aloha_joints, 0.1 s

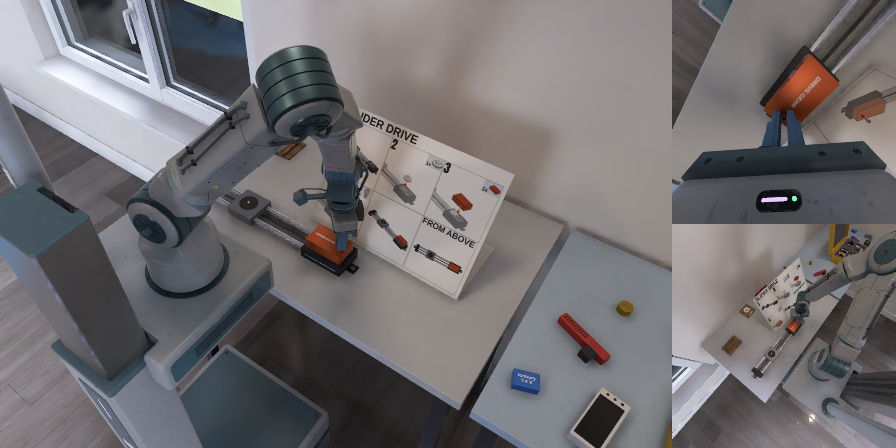R joints 79 39 52 138 -65 33 -107, 336 -183 74, 0 0 -100, 72 69 0, 8. Torso joints 600. Base. Camera -325 -625 960, 57 39 -72, 57 -82 0
[1.372, 0.676, 0.902, 2.415, -1.133, 0.569, -1.866, 0.08, 0.600, 0.000, 0.000, 0.000]

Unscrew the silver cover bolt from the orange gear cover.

[1.372, 0.676, 0.901, 2.415, -1.133, 0.569, -1.867, 0.21, 0.600, 0.000, 0.000, 0.000]
